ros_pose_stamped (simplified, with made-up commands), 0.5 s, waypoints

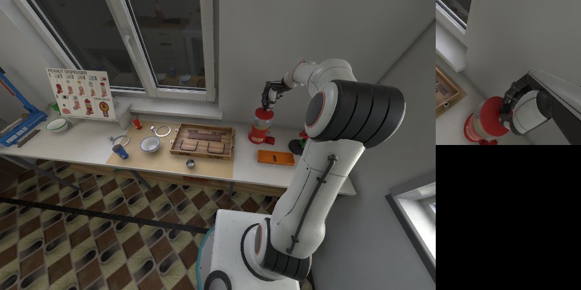R 746 -44 1061, -1 1 -100, 98 19 -1, 22, tips 21 44 176, 33 88 178, 8 87 177, -14 59 80, -31 59 73. Base. Camera 16 164 1589, 61 7 -79, 11 -99 0
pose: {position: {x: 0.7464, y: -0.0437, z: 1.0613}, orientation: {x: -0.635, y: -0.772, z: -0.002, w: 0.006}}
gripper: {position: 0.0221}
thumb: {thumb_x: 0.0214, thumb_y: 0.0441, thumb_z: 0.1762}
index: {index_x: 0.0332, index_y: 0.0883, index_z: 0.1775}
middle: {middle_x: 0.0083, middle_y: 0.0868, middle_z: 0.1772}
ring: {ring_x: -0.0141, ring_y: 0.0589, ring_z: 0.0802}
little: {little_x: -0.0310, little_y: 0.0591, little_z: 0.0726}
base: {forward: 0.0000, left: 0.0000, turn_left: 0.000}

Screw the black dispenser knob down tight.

pose: {position: {x: 0.7471, y: -0.0428, z: 1.0618}, orientation: {x: -0.793, y: -0.610, z: 0.001, w: 0.001}}
gripper: {position: 0.0077}
thumb: {thumb_x: 0.0235, thumb_y: 0.0574, thumb_z: 0.1728}
index: {index_x: 0.0324, index_y: 0.0841, index_z: 0.1763}
middle: {middle_x: 0.0082, middle_y: 0.0817, middle_z: 0.1751}
ring: {ring_x: -0.0150, ring_y: 0.0611, ring_z: 0.0790}
little: {little_x: -0.0304, little_y: 0.0590, little_z: 0.0725}
base: {forward: -0.0001, left: 0.0002, turn_left: 0.000}
